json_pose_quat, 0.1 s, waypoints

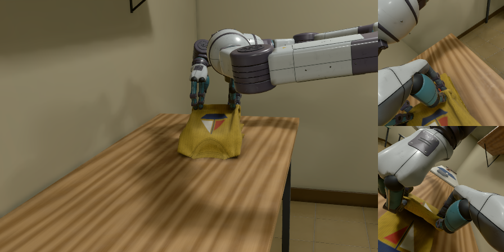R 834 -179 962, -1 24 -97, -4 97 24, 2, tips 21 41 154, 28 63 155, 6 65 155. L 702 -196 961, -1 21 -98, -4 98 21, 2, tips 21 -42 154, 32 -64 154, 6 -64 155. Base. Camera 355 1431 1325, 30 -92 -26, -95 -30 -4
{"right": {"position": [0.834, -0.179, 0.962], "rotation": [0.004, 0.019, -0.993, -0.121], "gripper": 0.002, "thumb": [0.021, 0.041, 0.154], "index": [0.028, 0.063, 0.155], "middle": [0.006, 0.065, 0.155]}, "left": {"position": [0.702, -0.196, 0.961], "rotation": [0.000, 0.022, -0.994, -0.104], "gripper": 0.002, "thumb": [0.021, -0.042, 0.154], "index": [0.032, -0.064, 0.154], "middle": [0.006, -0.064, 0.155]}, "base": [0.000, 0.000, 0.000]}

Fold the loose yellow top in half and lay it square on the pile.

{"right": {"position": [0.836, -0.219, 0.927], "rotation": [0.005, 0.019, -0.985, -0.170], "gripper": 0.000, "thumb": [0.025, 0.074, 0.141], "index": [0.029, 0.043, 0.146], "middle": [0.007, 0.054, 0.150]}, "left": {"position": [0.704, -0.235, 0.925], "rotation": [0.001, 0.022, -0.989, -0.146], "gripper": 0.000, "thumb": [0.025, -0.072, 0.142], "index": [0.029, -0.047, 0.146], "middle": [0.007, -0.053, 0.149]}}
